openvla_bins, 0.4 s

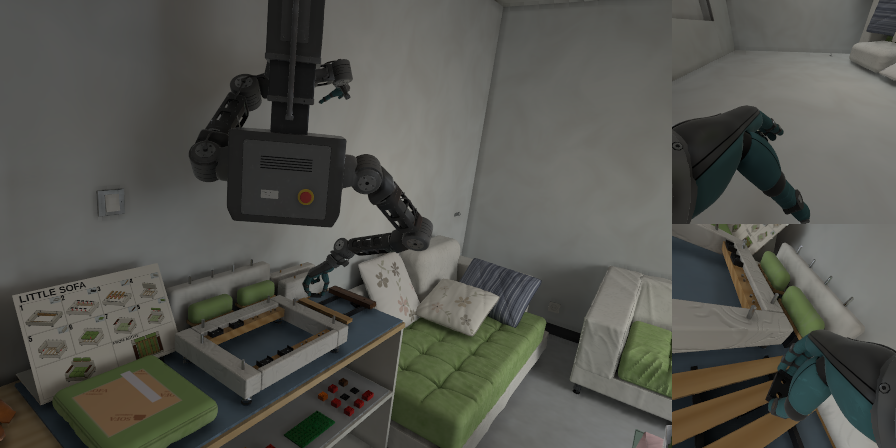R -83 286 1826, -9 97 24, -99 -6 -11, 40, tips 16 20 124, 24 75 125, 6 75 125, -10 43 56. L -21 -518 1805, -59 32 74, -63 40 -67, 96, tips 15 12 123, 21 -106 124, 4 -106 125, -13 -107 122. Base. Camera 864, 9 -96 -25

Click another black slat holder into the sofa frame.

82 106 71 132 84 117 67 128 128 128 128 128 128 128 128 128 128 128 128 128 128 128 128 128 128 255 128 128 128 128 128 128 128 128 128 128 128 128 128 128 128
